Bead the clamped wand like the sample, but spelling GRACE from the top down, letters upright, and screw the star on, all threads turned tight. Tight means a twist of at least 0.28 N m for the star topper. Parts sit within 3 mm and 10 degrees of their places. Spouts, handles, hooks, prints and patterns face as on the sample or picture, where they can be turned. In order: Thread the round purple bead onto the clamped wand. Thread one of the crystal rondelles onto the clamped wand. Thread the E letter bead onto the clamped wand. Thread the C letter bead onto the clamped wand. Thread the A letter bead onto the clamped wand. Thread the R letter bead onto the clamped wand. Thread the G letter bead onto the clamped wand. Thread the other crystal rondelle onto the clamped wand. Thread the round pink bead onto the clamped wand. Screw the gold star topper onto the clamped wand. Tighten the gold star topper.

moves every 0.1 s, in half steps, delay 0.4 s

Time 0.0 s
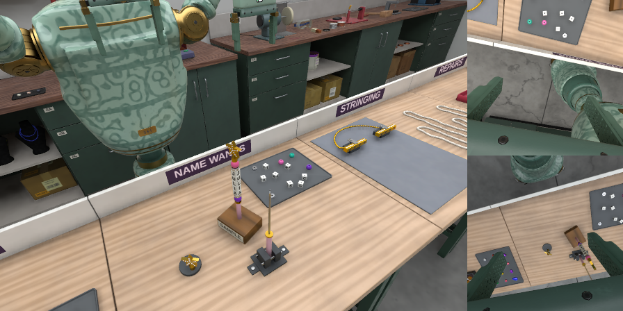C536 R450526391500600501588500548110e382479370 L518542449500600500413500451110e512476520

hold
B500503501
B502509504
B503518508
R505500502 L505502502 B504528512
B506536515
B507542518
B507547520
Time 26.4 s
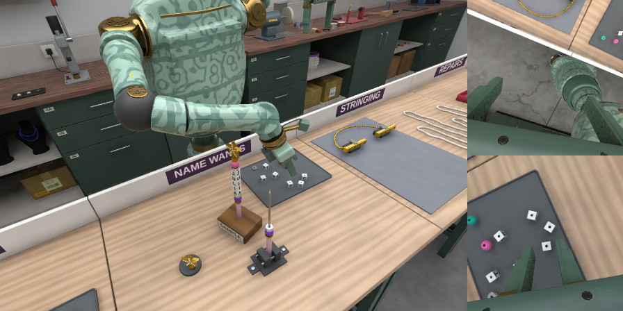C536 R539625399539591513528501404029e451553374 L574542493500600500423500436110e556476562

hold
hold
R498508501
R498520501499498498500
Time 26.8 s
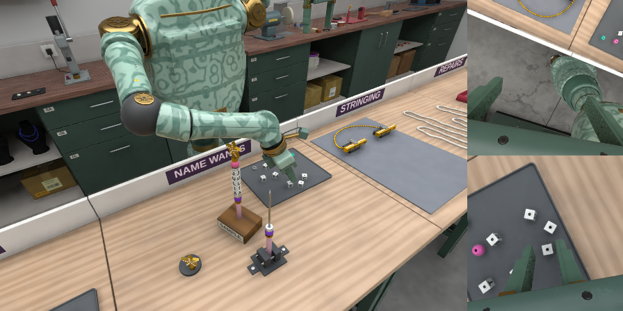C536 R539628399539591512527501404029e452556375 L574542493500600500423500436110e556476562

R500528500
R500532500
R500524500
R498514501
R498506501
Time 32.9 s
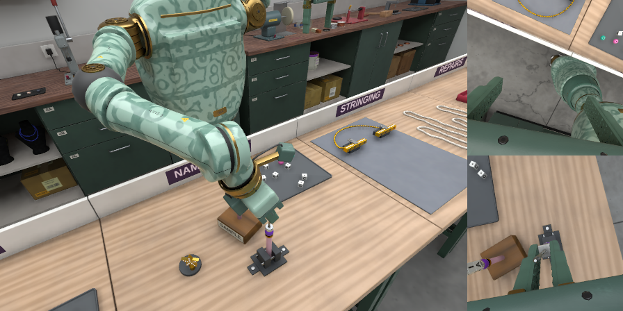C536 R515602337536591522550501413015e439539367 L574542493500600500423500436110e556476562

hold
R500498500500500500500
hold
hold
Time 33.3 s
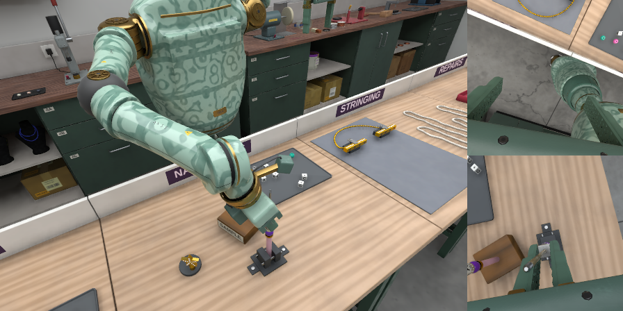C536 R515606337536591522550501413015e440541368 L574542493500600500423500436110e556476562

hold
R498490501
R496476500
R495452498500504500500
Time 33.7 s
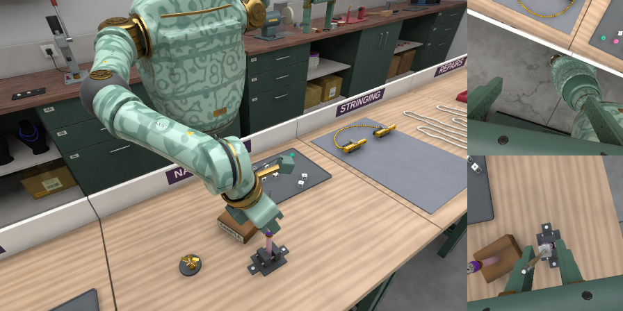C536 R515605337535591522550501414029e440541368 L574542493500600500423500436110e556476562

R500434500500508500500
R518428508500518500500
R540434522500528500500
R557456534500534500500
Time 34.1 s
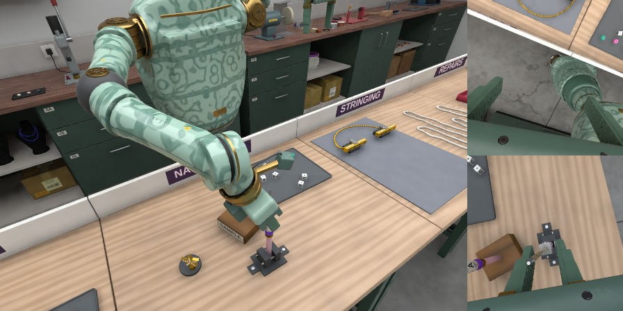C536 R515600337536591521549501413029e438538367 L574542493500600500423500436110e556476562

R565478544500538500500
R568500558500538500500
R566514569500534500500
R559530579499530498500
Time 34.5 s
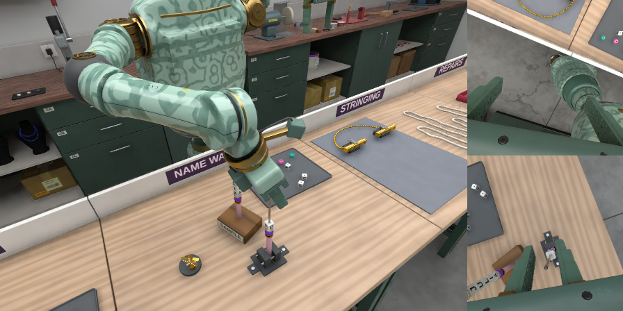C536 R523587341539591514532501405029e438531367 L574542493500600500423500436110e556476562

R550540584499526498500
R540550585502520499500
R533556584502516499500
R527562584500512500500
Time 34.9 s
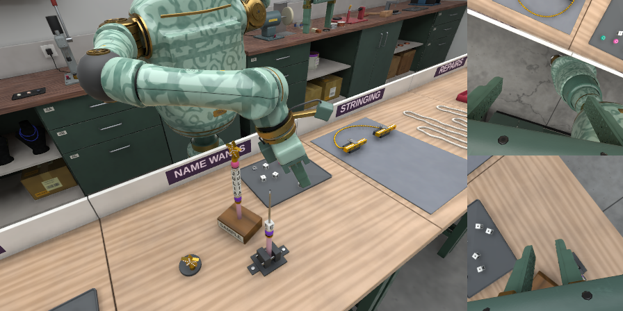C536 R537590355541591503506500400029e445532368 L574542493500600500423500436110e556476562

R522564583500508500500
R520564582500508500500
R518564583500508500500
R518566583500508500500
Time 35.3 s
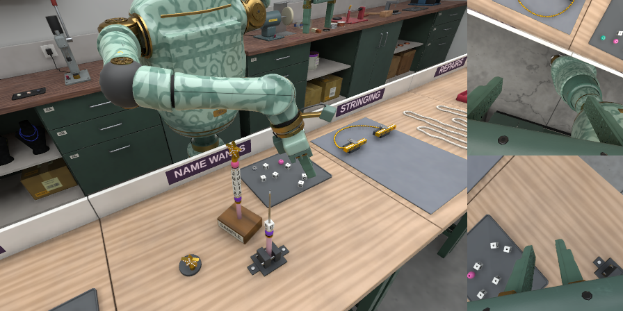C536 R546604376541591497493500400029e452538371 L574542493500600500423500436110e556476562

R517564581500506500500
R516556571499506498500
R513546557
R508530540500502500500
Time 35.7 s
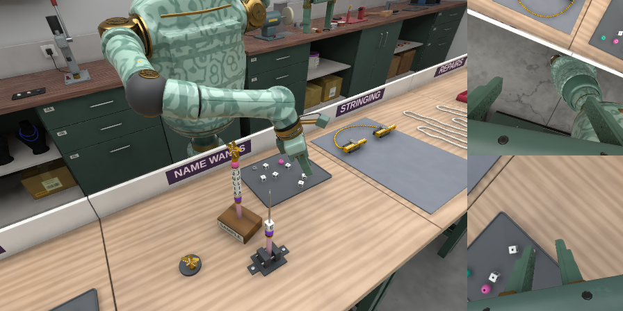C536 R549617392541591495488500401029e461546377 L574542493500600500423500436110e556476562

R505518524500502500500
R502508512
hold
hold
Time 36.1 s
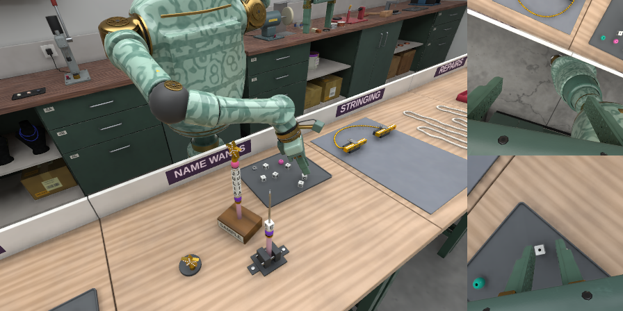C536 R552627405541591494485500401029e467554383 L574542493500600500423500436110e556476562

R497508499
R498520501502500499500
R500530500
R500532500
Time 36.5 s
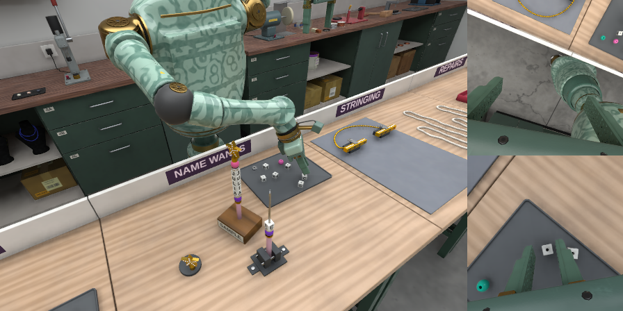C536 R553628407541591493484500401029e468554384 L574542493500600500423500436110e556476562

R498524501
R498514501
hold
R500502500
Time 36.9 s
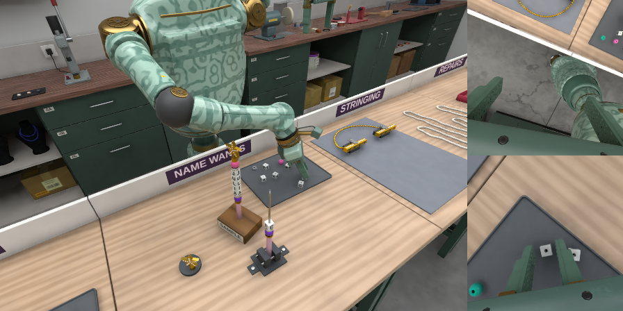C536 R553634406541591494484501401029e468558385 L574542493500600500423500436110e556476562

R500500500500500500484
hold
hold
R500498500500500500496
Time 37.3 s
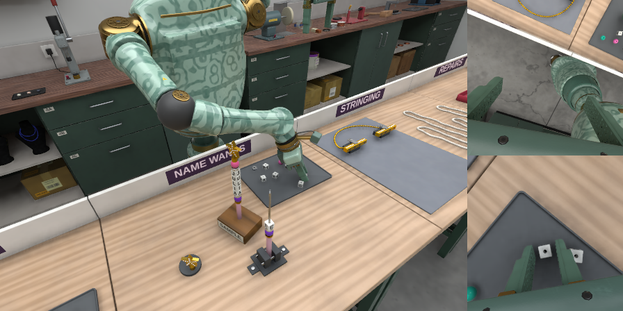C536 R552636406541591494484501401029e468560386 L574542493500600500423500436110e556476562

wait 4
R498490501
R498478501
R499458496
R497440491500498500500
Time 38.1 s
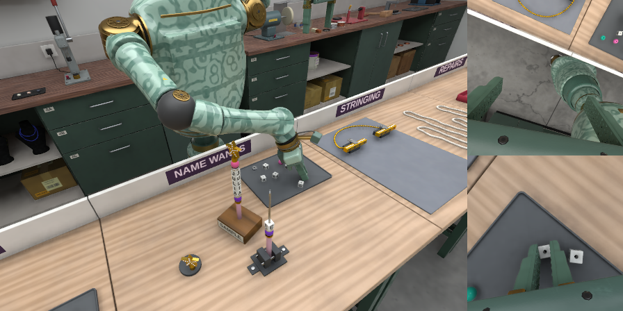C536 R553636406541591494484501401015e468559386 L574542493500600500423500436110e556476562

R492430471500494500500
R485426448500492500500
R482426434501490502500
R481428430501490502500
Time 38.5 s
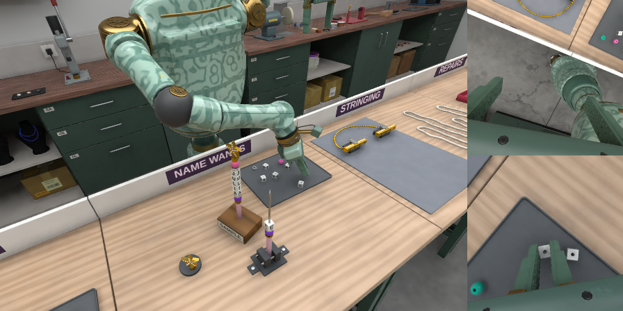C536 R552627405541591494485501401015e467554383 L574542493500600500423500436110e556476562

R478430429500488500500
R473434427500486500500
R470438426500484500500
R468440424500482500500
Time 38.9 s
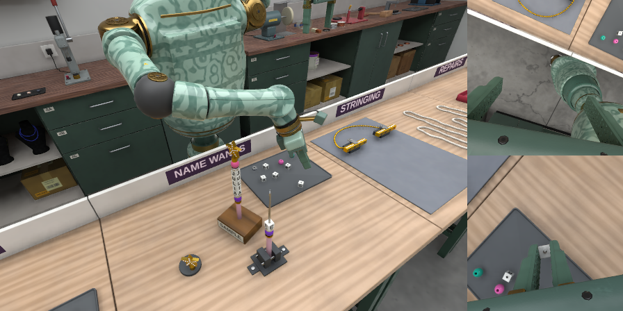C536 R549611392541591497492501400015e459544375 L574542493500600500423500436110e556476562

R462444425500478500500
R457446424500476500500
R455450423500474500500
R453452424498472501500
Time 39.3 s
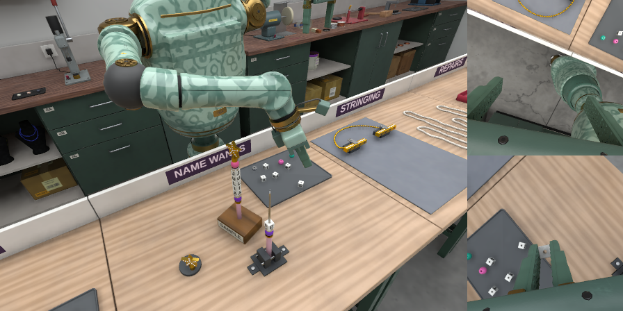C536 R543597376542591502504501400015e449536370 L574542493500600500423500436110e556477562

R453452424498472501500
R453454424501472502500
R450458427500472500500
R445466431498474501500
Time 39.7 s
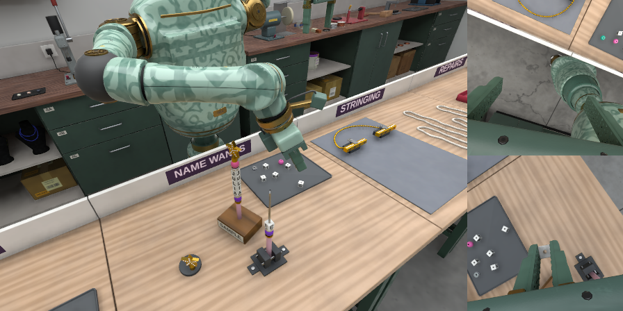C536 R533586359541591510523501403015e441530367 L574542493500600500423500436110e556477562

R444480442498480501500
R448492457500484500500
R462498471500490500500
R477502483498494501500
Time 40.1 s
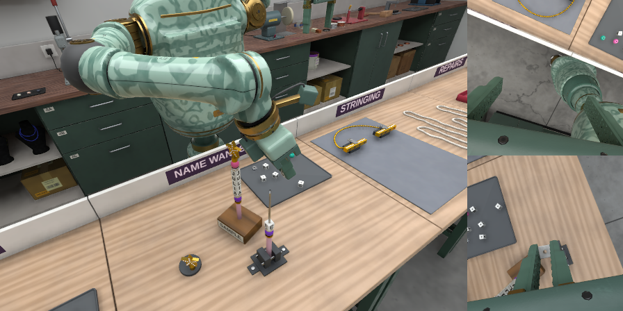C536 R522577342538591519542501409015e438526367 L574542493500600500423500436110e556476562

R489502493
hold
hold
R506502504
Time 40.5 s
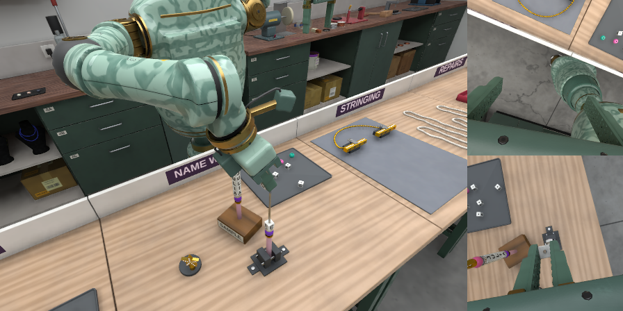C536 R513576335536591522550501413015e436525366 L574542493500600500423500436110e556476562

R512504508
R514506510
R514508510
R508510505
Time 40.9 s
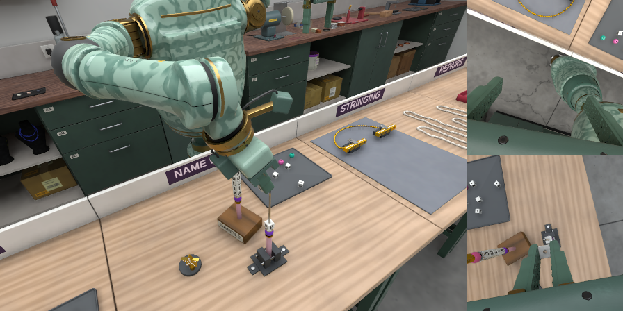C536 R513577335536591522550501414015e436525366 L574542493500600500423500436110e556476562

R501514502
R498518501
R500522500
R500536500
